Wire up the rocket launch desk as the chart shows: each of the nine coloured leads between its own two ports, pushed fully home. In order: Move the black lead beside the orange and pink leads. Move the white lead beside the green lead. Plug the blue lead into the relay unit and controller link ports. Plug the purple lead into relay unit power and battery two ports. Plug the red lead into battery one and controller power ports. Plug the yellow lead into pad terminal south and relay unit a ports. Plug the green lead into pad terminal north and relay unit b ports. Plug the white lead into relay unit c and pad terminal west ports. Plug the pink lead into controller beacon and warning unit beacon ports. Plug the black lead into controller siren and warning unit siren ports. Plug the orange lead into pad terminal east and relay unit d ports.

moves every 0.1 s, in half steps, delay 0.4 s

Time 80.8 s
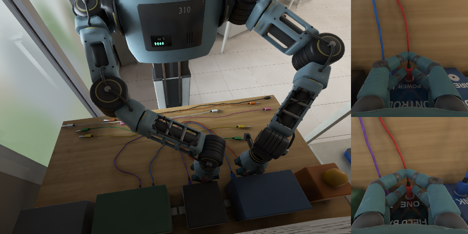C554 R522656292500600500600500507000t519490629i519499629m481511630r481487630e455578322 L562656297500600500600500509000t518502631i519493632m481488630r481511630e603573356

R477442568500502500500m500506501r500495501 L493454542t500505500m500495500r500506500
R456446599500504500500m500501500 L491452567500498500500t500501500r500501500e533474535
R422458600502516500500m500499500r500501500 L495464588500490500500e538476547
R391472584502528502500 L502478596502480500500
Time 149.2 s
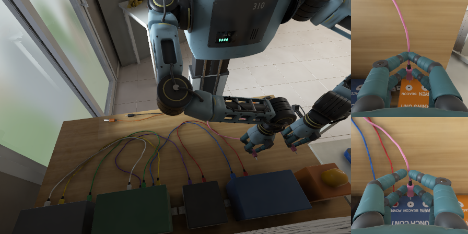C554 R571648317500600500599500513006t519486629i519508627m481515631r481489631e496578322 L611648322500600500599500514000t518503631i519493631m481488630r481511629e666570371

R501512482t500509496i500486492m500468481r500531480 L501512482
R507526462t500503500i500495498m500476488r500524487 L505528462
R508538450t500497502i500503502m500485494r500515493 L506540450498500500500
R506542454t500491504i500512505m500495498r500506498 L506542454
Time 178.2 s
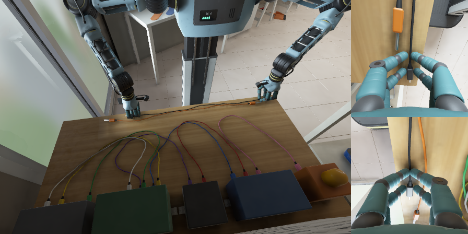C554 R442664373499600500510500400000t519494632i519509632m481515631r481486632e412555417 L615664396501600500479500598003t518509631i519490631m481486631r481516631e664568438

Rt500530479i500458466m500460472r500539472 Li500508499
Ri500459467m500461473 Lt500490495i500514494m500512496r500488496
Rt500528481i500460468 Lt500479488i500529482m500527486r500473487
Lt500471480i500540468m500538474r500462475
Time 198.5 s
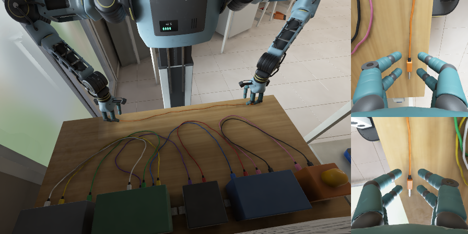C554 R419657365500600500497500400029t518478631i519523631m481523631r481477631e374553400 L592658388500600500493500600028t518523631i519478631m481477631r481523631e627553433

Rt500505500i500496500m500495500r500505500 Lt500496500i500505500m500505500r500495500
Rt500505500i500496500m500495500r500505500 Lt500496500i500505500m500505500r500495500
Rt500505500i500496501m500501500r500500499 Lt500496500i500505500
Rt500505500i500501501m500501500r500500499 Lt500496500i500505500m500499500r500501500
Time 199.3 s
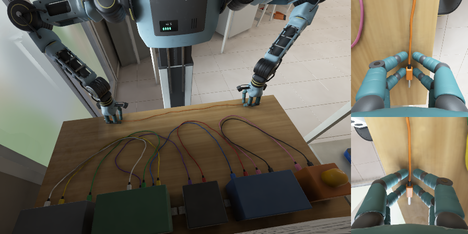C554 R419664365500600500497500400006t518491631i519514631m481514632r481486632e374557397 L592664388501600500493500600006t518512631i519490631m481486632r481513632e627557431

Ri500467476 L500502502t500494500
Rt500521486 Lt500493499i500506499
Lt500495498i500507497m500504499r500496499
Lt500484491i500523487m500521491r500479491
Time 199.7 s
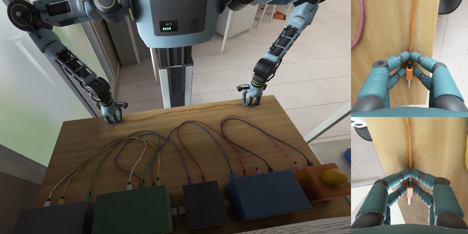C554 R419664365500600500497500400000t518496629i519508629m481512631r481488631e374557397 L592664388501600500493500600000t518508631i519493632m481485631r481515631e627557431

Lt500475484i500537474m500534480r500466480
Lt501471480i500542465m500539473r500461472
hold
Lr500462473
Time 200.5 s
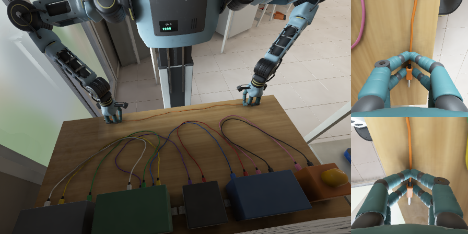C554 R419664365500600500497500400000t518497628i519507629m481512631r481489631e374557397 L592664388501600499493501600000t518505631i519495632m481488631r481511631e627557431

R509432491500472500500 L438418449500518500500
R507438489500456500500 L405436436502528500500
R505448488500444500500 L377462436502536500500i500541466
R501458486502438500500 L359482451500542500500e477602386
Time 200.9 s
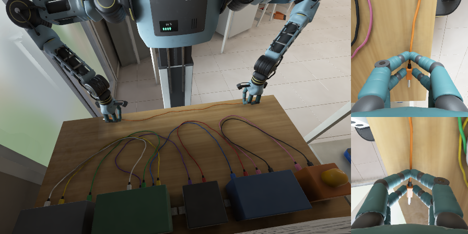C554 R420660364500600500498500400000t518497628i519507629m481512631r481489631e374555398 L590659386501600499494501600000t518505631i519495632m481488631r481511631e627555432

R495464484502438500500 L352492468498546500500e461600381
R495466482500438500500 L353492478498550500500e445592379
R497470482500438500500 L357492479500552502500
R503476486500438500500 L362488473500556502500
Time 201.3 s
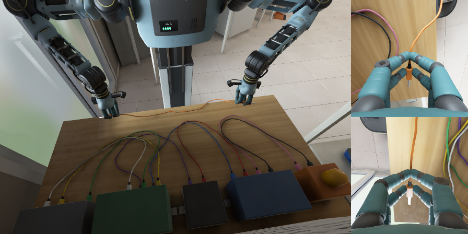C554 R421649362500600500526500403000t518497628i519507629m481512631r481489631e373550402 L572648376501600500512500599000t518505631i519496632m481488631r481511631e627563423

R507482487500438500500 L364486467500558502500
R511488489500436500500 L366478467500558502500
R513494491500436500500 L366470473500558502500
R513502489500438500500 L365462479498558502500e381508406
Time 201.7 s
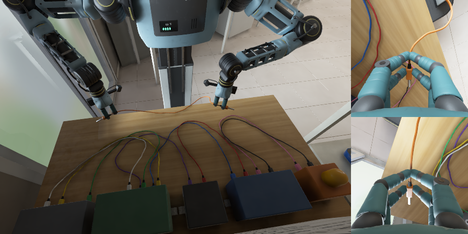C554 R420644359500600500557500418000t518497628i519507629m481512631r481489631e373548403 L548647372501600500538500593000t518505631i519496632m481488631r481511631e617580401

R511508483500438500500 L365458483498556502500e376496414
R510514477500438500500 L365458485498554502500
R510516473500438500500 L365462485500552502500
R512520475500444500500 L365472485500550504500
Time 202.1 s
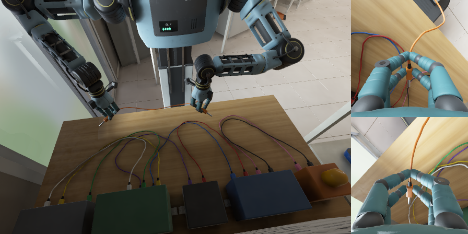C554 R422641356500600500587500451000t518497628i519507629m481512631r481489631e373549402 L521643365501600500572499570000t518505631i519496632m481488631r481511631e598589382

R512520477500450500500 L365484485500546504500
R512520479500460500500 L367492485500538504500
R509516485500470500500 L377496486498532502500
R507510491 L401498488498524502500
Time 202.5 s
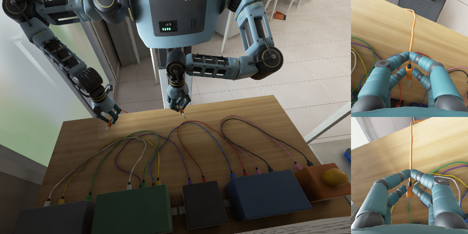C554 R424644351500600500599500488000t518497628i519507629m481512631r481489631e374553398 L496636362501600500591499542000t518505631i519496632m481488631r481511631e574588368

R504502498498494500500 L429500490498516504500
L460500495
R504498502
hold
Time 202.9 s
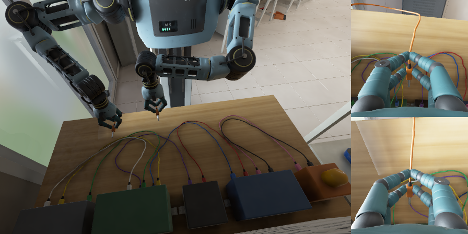C554 R425648347500600501599500512000t518497628i519507629m481512631r481489631e375558393 L472635359501600501598499519000t518505631i519496632m481488631r481511631e550585364

hold
hold
hold
L502498502500500500500
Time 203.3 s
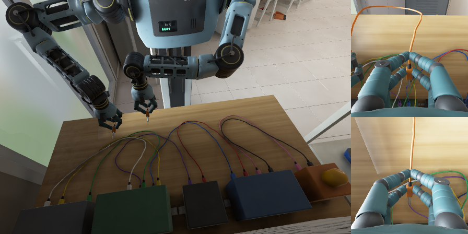C554 R426648347500600500599500513000t518497628i519507629m481512631r481489631e375558393 L464635358500600500599500514000t518505631i519495632m481488631r481511631e541583365

B501499500
B508495500
B518488500
B529481500
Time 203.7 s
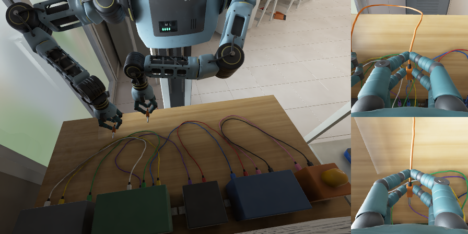C554 R426648347500600500599500513000t518497628i519507629m481512631r481489631e375558393 L464635358499600500599501514000t518505631i519495632m481488631r481511631e541583365

B539474501
B546470501
B550467500
B552466500
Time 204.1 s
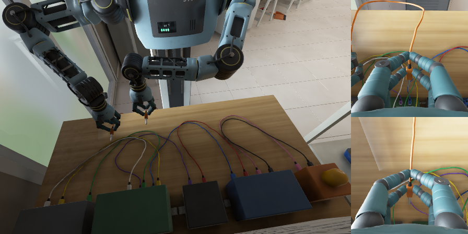C554 R423647343500600499599500513000t518497628i519507629m481512631r481489631e373558389 L462634354499600499599501514000t518505631i519495632m481488631r481511631e539583361

B551467501
B546469501
B540473500
B531479500
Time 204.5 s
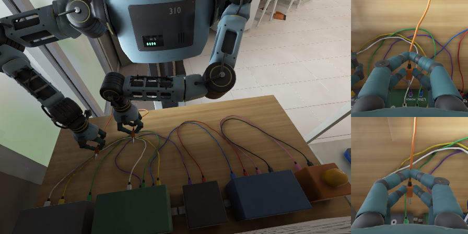C554 R412648319500600500599500513000t518497628i519507629m481512631r481489631e363558368 L451635330500600500599500514000t518505631i519495632m481488631r481511631e529583341

B521487500
B510494500
hold
hold
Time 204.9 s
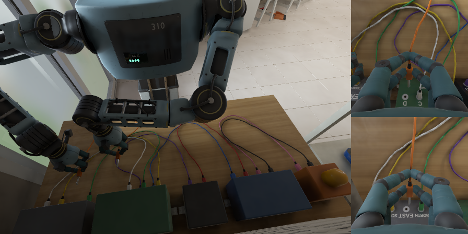C554 R402648298500600500599500513000t518497628i519507629m481512631r481489631e353558346 L441635309500600500599500514000t518505631i519495632m481488631r481511631e519583319

hold
hold
hold
hold
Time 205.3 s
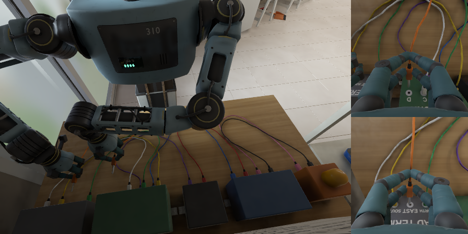C554 R401648294500600500599500514000t518497628i519507629m481512631r481489631e350558340 L440635306500600500599501514000t518504631i519495632m481488631r481511631e517583313

hold
hold
hold
hold
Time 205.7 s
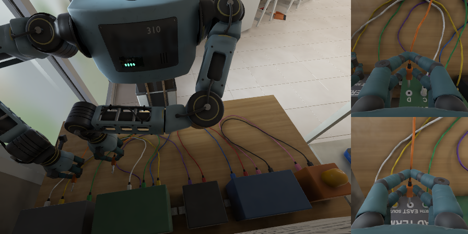C554 R400648294500600500599500513000t518497628i519507629m481512631r481489631e350558340 L439635305500600500599500514000t518504631i519495632m481488631r481511631e516583313

hold
R503506492 L503496482
R505514484 L507498464
R506526478 L510516451
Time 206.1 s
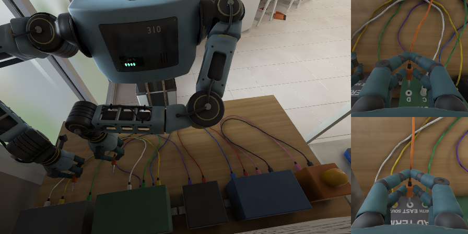C554 R401648294500600500599500513000t518497628i519507629m481512631r481489631e350558340 L440635306500600500599500514000t518504631i519495632m481488631r481511631e516583313

R504536476 L510536449
R504536478 L508544456500502500500
R503526482 L506536470
R503514490 L505520486498500500500
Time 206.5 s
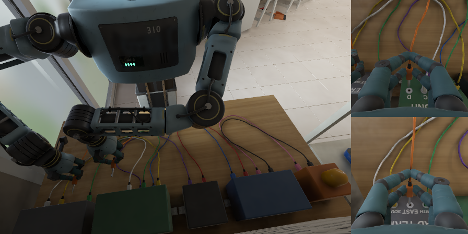C554 R401650292500600500599500514000t518497628i519507629m481512631r481489631e350560339 L440635301500600500599500514000t518504631i519495632m481488631r481511631e516582312

R502504498 L502508496
hold
hold
hold
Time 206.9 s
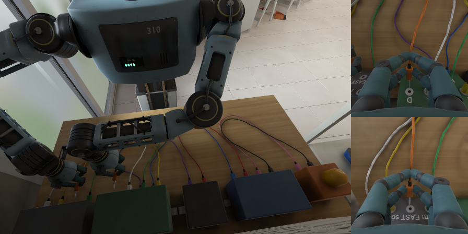C554 R401656288500600500599500513000t518497628i519507629m481512631r481489631e352564335 L441642294500600501599500513000t518504631i519495632m481488631r481511631e515583313

hold
hold
L504498502
L506498504
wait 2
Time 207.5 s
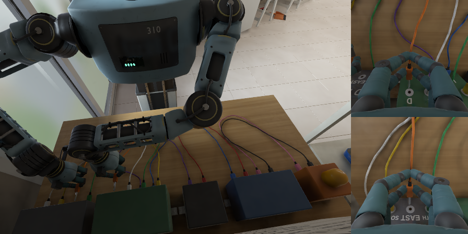C554 R401656288500600500599500513000t518497628i519507629m481512631r481489631e353565334 L441642293500600500599500514000t518504631i519495632m481488631r481511631e515583313

hold
hold
hold
hold
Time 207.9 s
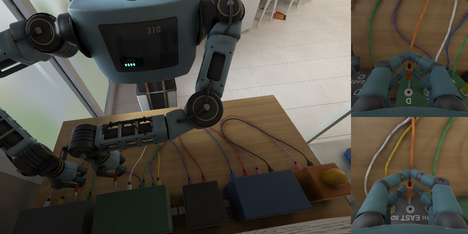C554 R401656288500600500599500513000t518497628i519507629m481512631r481489631e353565334 L441642293500600500599500514000t518504631i519495632m481488631r481511631e516583313

R504496494500498500500 L500498494
R505494486500496500500 L501496486500498500500
R505496482500496500500 L504496480
R503498482 L503498482
R503498484 L505500484
R503498486 L505498486
R505498482 L505498482
R506500476 L506498476
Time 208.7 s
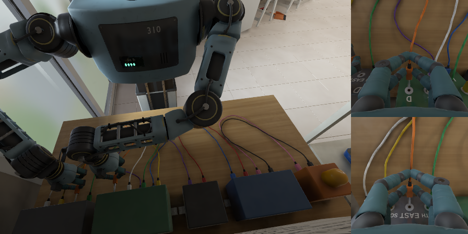C554 R402656286500600500599500515000t518497628i519507629m481512631r481489631e353566333 L441642291500600500599500514000t518504631i519495632m481488631r481511631e515583313

R506500472 L506498472
R506500472 L506498472
R504498470 L506498470
R506500470 L504500470
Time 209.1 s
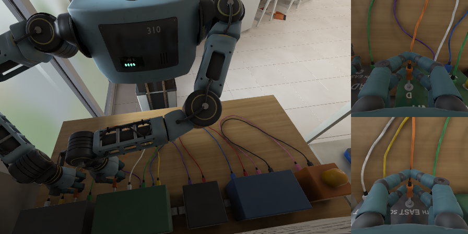C554 R402656283500600500599500516000t518497628i519507629m481512631r481489631e354567331 L442642288500600500599500514000t518504631i519495632m481488631r481511631e514582313

R507500468 L507500468
R507500464 L507500464
L507502464
L506502470
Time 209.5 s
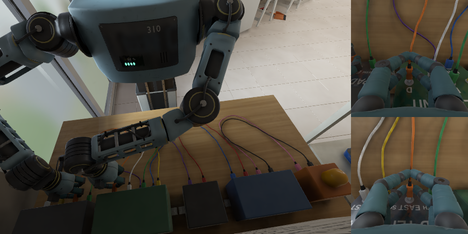C554 R403656279500600501599500516000t518497628i519507629m481512631r481489631e356570329 L442642284500600501599500514000t518504631i519495632m481488631r481511631e513581313

R503500492 L505502492
R502498502 L501502510
R502498504 L501502512
hold
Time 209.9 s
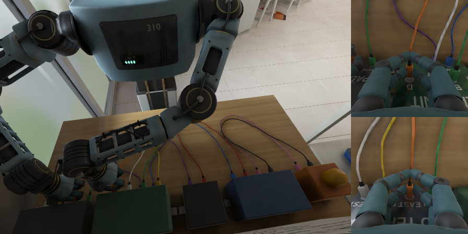C554 R403656277500600501599500516000t518497628i519507629m481512631r481489631e357571327 L442642282500600501599500514000t518504631i519495632m481489631r481512631e511580313

R502498502 L501500510
hold
hold
L502500496
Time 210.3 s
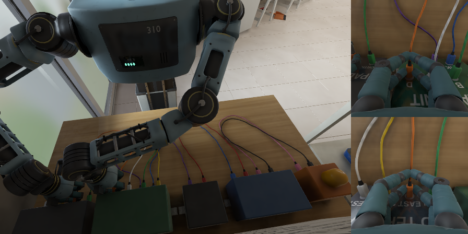C554 R403656276500600501599500516000t518497628i519507629m481512631r481489631e356570327 L443642280500600500599500515000t518504631i519495632m481489631r481512631e512580313

L503500484
L504500480
L506500478
L506500480
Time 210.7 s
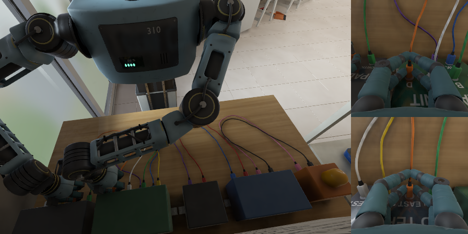C554 R403656276500600500599500516000t518497628i519507629m481512631r481489631e356570328 L443642280500600500599500514000t518504631i519495632m481488631r481512631e513580313

hold
L505500492
L504502500
L504502502
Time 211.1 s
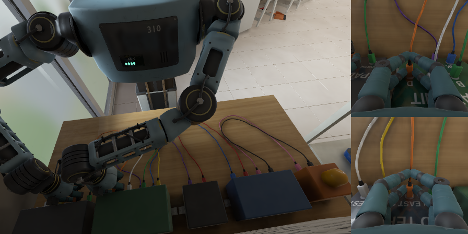C554 R403656276500600500599500516000t518497628i519507629m481512631r481489631e356570328 L443642280500600501599500514000t518504631i519495632m481489631r481512631e511580313

hold
hold
hold
Rt500517489i500472481m500464476r500535477 L502500498t500477485i500536471m500533477r500466477
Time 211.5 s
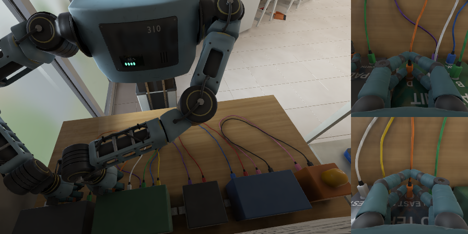C554 R403656276500600500599500516000t518497628i519507629m481512631r481489631e356570328 L443642280500600500599500514000t518504631i519495632m481489631r481512631e511580313

R502498500t500502497i500489493m500482490r500517490 L502500496t500494494i500516488m500516490r500483490
Rt500483502i500511501m500506499r500494499 Lt500515500i500488498m500493499r500506499
Rt500478502i500520502m500515500r500485500 L502496498t501519500i500478499m500485500r500515500
R500492500t500478503i500522503m500517500r500483501 L501474510t501520502i500476501m500483502r500516501
R502484504t500488501i500514502r500486501 L499452534i500483501m500487501e517484487
R501476510m500505501r500494501 L506444575i500493500m500494500r500505500
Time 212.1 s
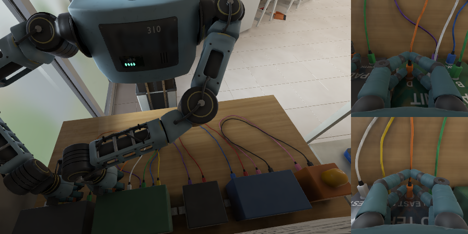C554 R403656276500600500599500516000t518495628i519507628m481512631r481488631e356570328 L443642280500600500599500514000t518506630i519495631m481488630r481513631e512580313

R501472516m500501500r500499500 L523454610m500499500r500501500
R498470522m500499500 L558472623500496500500
R498470530 L591488614502492500500
R497474538 L621500596504490498500
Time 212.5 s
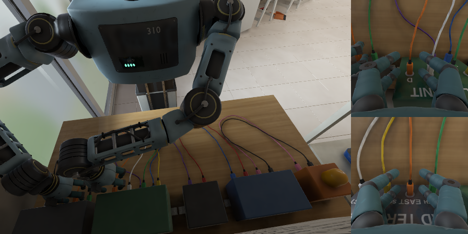C554 R403655276500600500599500516037t518473631i519526631m481528631r481473631e356570328 L443637282500600500599500515036t519526631i519474631m481473631r481527631e513579312

R494478546 L634506579504490498500
R488480549 L643508566504488496500
R482482551 L646508556502488496500
R476482548502506500500 L649508548502486496500
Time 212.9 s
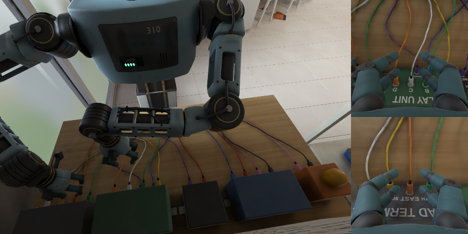C554 R403650279500600500599500516038t518473631i519527631m481528631r481472631e354566331 L451632300499600498599501517038t519527631i519473631m481473631r481527631e528583310

R472484546502512500500 L651508543502484498500
R470484544500520500500 L652508533502484498500
R468484542500524500500 L649506522502484498500
R469484538500526500500 L644508502502484496500e618446598
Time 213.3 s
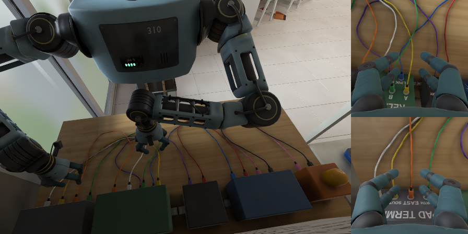C554 R400646288500600500599500515038t518473631i519527631m481528631r481472631e351560337 L479633313499600499597501524038t519527631i519473631m481473631r481527631e552587315

R469486536502526500500 L644508482502484496500
R469488534502528500500 L655508475502484498500
R469488532500528500500 L666506486502484498500
R469486532500526500500e503470536 L676506508500484498500
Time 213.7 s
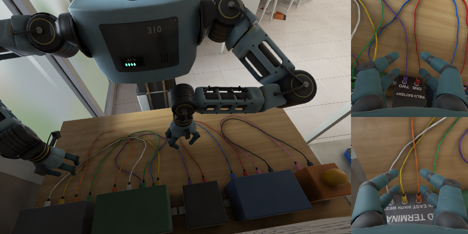C554 R394643296500600500600500503038t518473631i519527631m481528631r481472631e349552345 L505634318499600499594502534038t519527631i519473631m481473631r481527631e579583330

R471486532500522500500e503472538 L680506531500486498500
R474488528500518500500 L674506556500486498500
R474490524500516502500 L660504575500488498500
R478492518502512500500 L635504585500488498500
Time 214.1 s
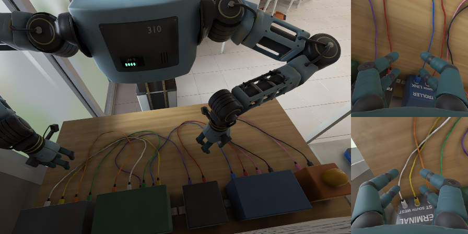C554 R389641301500600500599500488038t518473631i519527631m481528631r481472631e348545351 L530636314499600500591501542038t519527631i519473631m481473631r481527631e597571351

R481494514500510500500 L609504585500490498500e469426610
R485494513500506500500 L585504567
R487496511 L563502543500496498500
R494498505500502500500 L538502521
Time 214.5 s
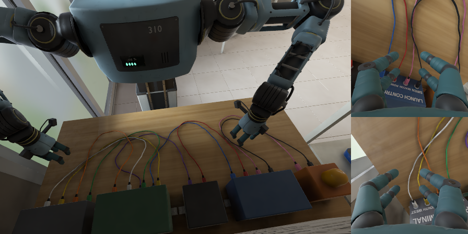C554 R384639306500600500597500475038t518473631i519527631m481528631r481472631e349540358 L561637322499600500587501549038t519527631i519473631m481473631r481527631e602553380

hold
L504500502
hold
hold
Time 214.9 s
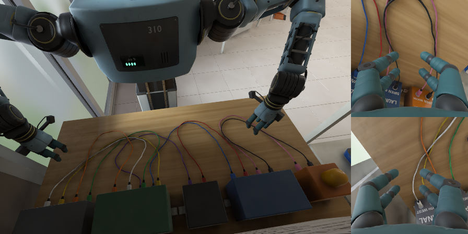C554 R381638309500600500596500471038t518473631i519527631m481528631r481472631e350537361 L579638335500600500585500553038t519527631i519473631m481473631r481527631e597542396

hold
hold
L498500500
hold
L498502500
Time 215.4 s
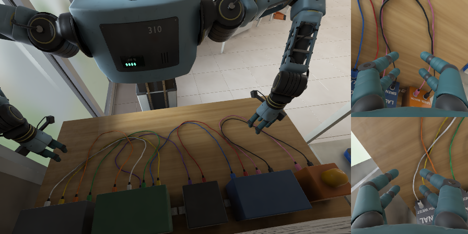C554 R381638308500600500595500470038t518473631i519527631m481528631r481472631e350537361 L581638335500600500584500554038t519527631i519473631m481473631r481527631e596541397

hold
hold
hold
hold
hold
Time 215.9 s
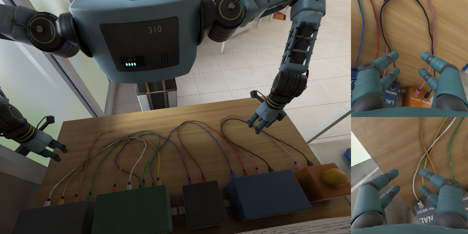C554 R381638308500600500595500470038t518473631i519527631m481528631r481472631e350537361 L580638335500600500584500554038t519527631i519473631m481473631r481527631e597541397

hold
hold
hold
hold
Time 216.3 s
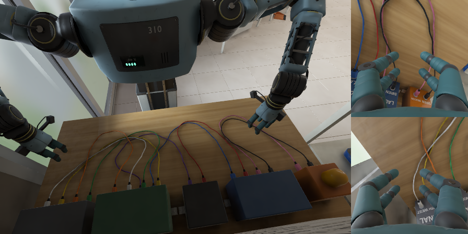C554 R381638308500600500595500470038t518473631i519527631m481528631r481472631e350537361 L580638335500600500584500554038t519527631i519473631m481473631r481527631e597541397

hold
hold
hold
hold
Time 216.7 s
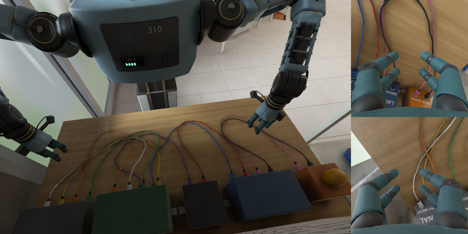C554 R381638308500600500595500470038t518473631i519527631m481528631r481472631e350537361 L580638335500600500584500554038t519527631i519473631m481473631r481527631e597541397

done
